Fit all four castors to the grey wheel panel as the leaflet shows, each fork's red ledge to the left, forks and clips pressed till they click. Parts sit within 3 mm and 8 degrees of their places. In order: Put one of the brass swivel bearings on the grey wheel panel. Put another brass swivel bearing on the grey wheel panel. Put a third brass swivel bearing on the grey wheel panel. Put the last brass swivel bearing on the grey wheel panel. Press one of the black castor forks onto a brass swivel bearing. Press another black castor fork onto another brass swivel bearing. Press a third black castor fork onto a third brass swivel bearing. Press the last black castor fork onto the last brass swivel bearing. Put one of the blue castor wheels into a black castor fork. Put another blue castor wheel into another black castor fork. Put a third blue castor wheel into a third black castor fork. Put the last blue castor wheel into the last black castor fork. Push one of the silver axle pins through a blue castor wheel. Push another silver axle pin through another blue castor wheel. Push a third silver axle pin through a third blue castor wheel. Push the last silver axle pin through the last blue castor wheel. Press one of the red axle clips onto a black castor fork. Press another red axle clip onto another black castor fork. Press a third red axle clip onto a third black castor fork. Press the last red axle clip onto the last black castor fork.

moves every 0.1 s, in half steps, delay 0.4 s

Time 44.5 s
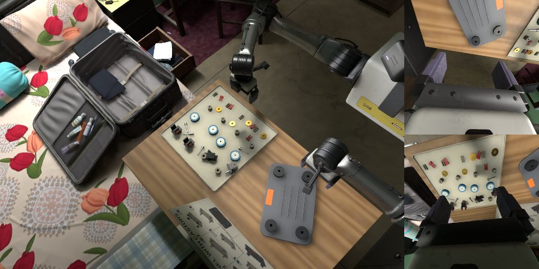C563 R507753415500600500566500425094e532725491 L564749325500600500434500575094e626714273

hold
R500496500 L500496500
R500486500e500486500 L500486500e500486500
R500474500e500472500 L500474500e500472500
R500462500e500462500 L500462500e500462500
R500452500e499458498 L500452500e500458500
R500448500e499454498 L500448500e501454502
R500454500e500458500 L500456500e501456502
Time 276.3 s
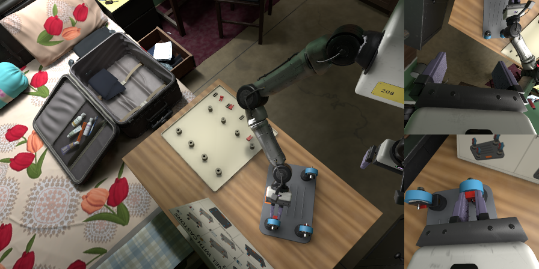C563 R529805298479549415403500524017e515748407 L593696309500600500412500548094e661658264

hold
R501510502
R501504502
R501500502
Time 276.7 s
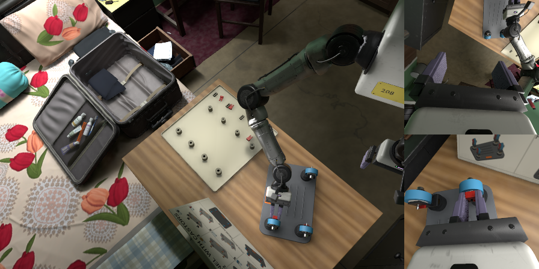C563 R529806298479548415403500524017e516748407 L593696309500600500412500548094e661658264

R500498500
hold
hold
hold
R500500500
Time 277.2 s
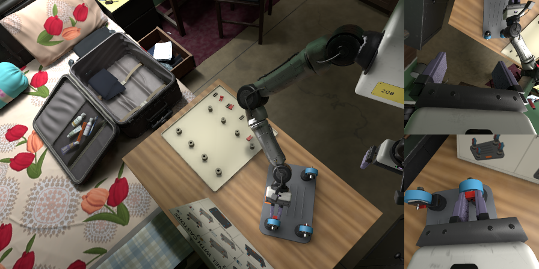C563 R529805298479549415403500524017e515747407 L593696308500600500412500548094e661658264

R501500502500500500512
hold
R500502500502500499500
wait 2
R500500500
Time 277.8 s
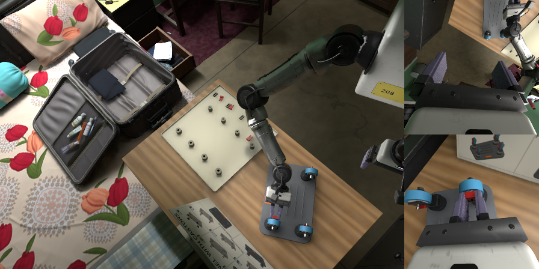C563 R529805298479549415403500524017e515748407 L593696308500600500412500548094e661658264

R500498500
R500486500
R500472504500500500497
R494458523506502499500
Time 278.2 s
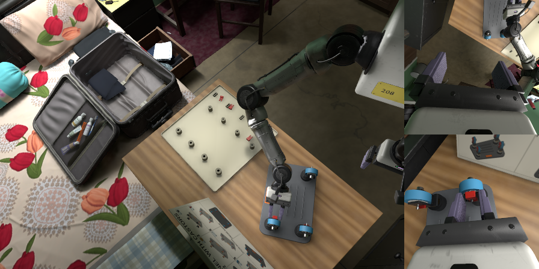C563 R530806298479550416403500524029e515747407 L593696308500600500412500548094e661658264

R488454551515506495500
R479464587525512492500
R475482614535516489500
R473496628544518484500
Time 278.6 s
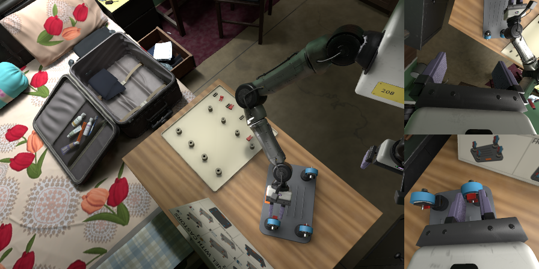C563 R529800300478551417403500525029e512743408 L593696308500600500412500548094e661658264

R472502631550520479500
R471506633553522475500
R472506635554524475500
R475508636554526470500
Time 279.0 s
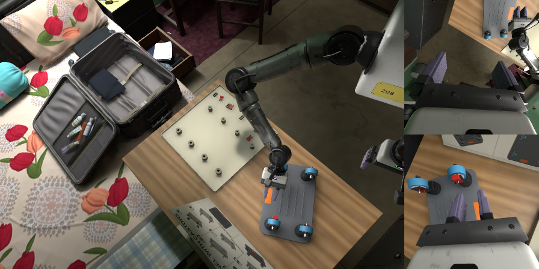C563 R524795323475571435406500535026e503728420 L593696309500600500412500548094e661658264

R479508634553526467500
R479510634550524466500
R478516633547524465500
R479528630543522465500
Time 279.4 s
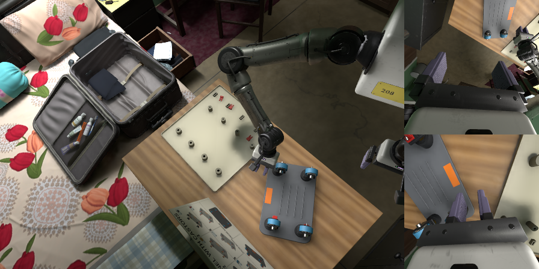C563 R519796348481592466413500549026e499716428 L593696309500600500412500548094e661658264

R480540620537520468500
R485556595531516473500
R491564565523512479500
R498554535513508486500
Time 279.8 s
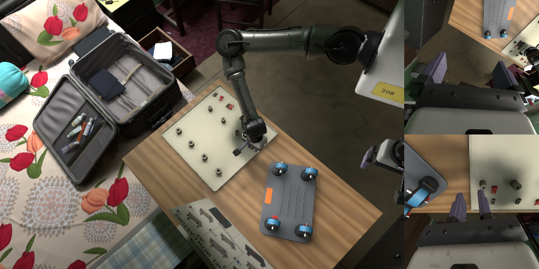C563 R513800380506600507425501566026e499702439 L593696308500600500412500548094e661658264

R498536514505504493500
R497518504504502498500
hold
hold
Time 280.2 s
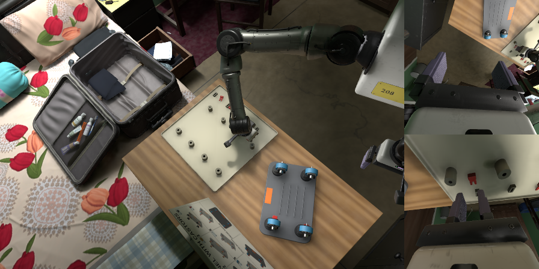C563 R511812395524595522431500573026e500706439 L593696308500600500412500548094e661658264

R500500500
hold
hold
R500504500
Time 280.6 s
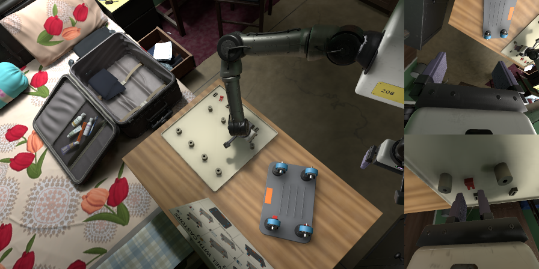C563 R511814396525594523432500573026e500708438 L593696308500600500412500548094e661658264

R500508500
R501516502
R501524502499498498500
R501526502
R501524502500498500500
R498520501
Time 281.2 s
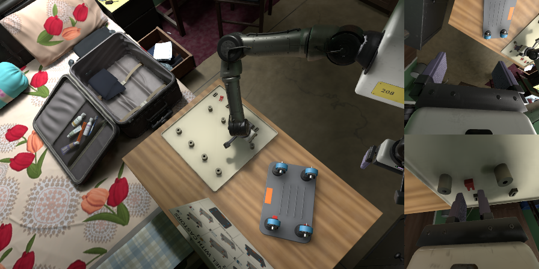C563 R511815396525594523432500573026e500709437 L593696308500600500412500548094e661658264

R500512500
R500504500
hold
R500500500500500500474
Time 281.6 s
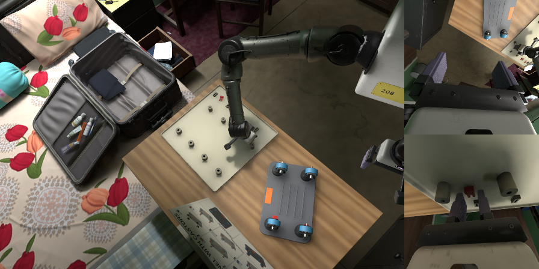C563 R511820396525594524431500572026e500712436 L593696308500600500412500548094e661658264

hold
hold
hold
hold
hold
